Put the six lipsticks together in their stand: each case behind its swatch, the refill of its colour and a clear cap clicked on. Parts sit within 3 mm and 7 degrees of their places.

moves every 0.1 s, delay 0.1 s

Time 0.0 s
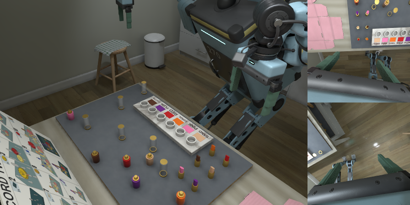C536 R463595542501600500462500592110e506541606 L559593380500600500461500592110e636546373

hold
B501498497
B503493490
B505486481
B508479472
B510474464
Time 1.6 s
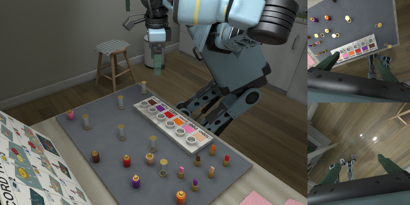C536 R462595616500600499495501600110e523542662 L497593432501600500494500600110e567546399

hold
hold
hold
hold
hold
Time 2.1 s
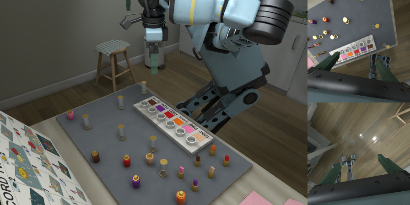C536 R462595616500600500495500600110e524541662 L497593431500600500494500600110e566546399

hold
hold
L489506500500497500460
L476513500500495500460
L465519499500493500460
L458523499500491500460
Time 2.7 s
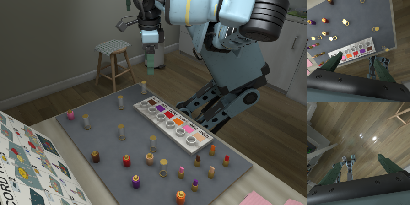C536 R462595616500600500495500600110e524541662 L490597432501600500490500599080e559542401

L455525499499490500465
L454525499499490501500
L454524499500489501500
L455524499500489501500
L455525499500490501500
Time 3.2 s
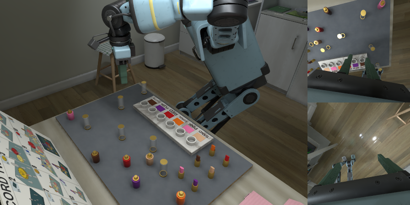C536 R462595616500600500495500600110e524541662 L469609432501600500473500596038e540538407

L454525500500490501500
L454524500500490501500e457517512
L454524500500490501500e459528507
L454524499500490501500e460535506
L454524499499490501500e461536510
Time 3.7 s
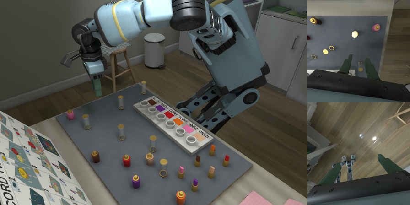C536 R462595616500600500495500600110e524541662 L445622432501600501456500590038e516545415

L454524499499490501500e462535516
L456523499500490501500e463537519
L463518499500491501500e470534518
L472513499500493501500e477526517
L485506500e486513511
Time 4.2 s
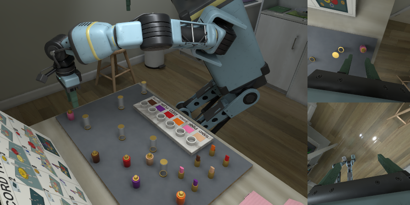C536 R462595616500600500495500600110e524541662 L420635432501600500439500579038e495566425

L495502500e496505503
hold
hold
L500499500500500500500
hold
